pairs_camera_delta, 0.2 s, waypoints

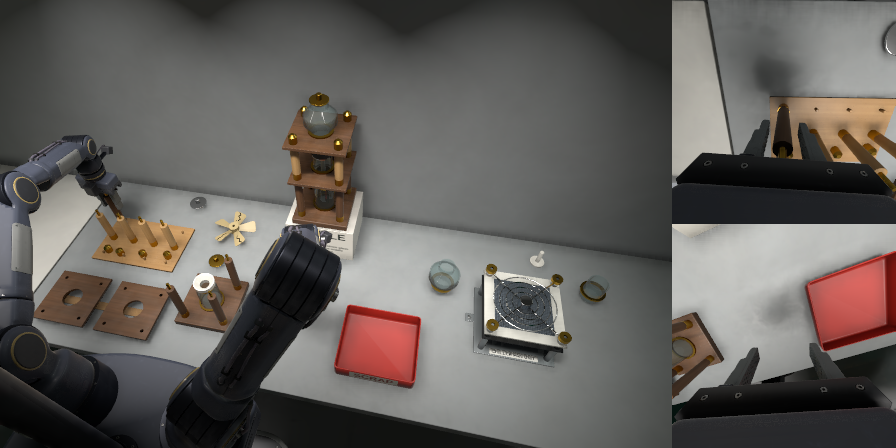R -65 178 1037, 2 64 77, 90 32 -29, 72. L -698 -64 1356, 2 64 77, 96 20 -19, 40. Base. Camera 1887, -2 -64 -77

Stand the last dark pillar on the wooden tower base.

R: position x=+0 y=+0 z=+0 | L: position x=+0 y=+0 z=+1 rotation rx=+0.1 ry=+0.0 rz=+0.0 grip=-40 | base forward=+0 left=+0 turn_left=+0.0
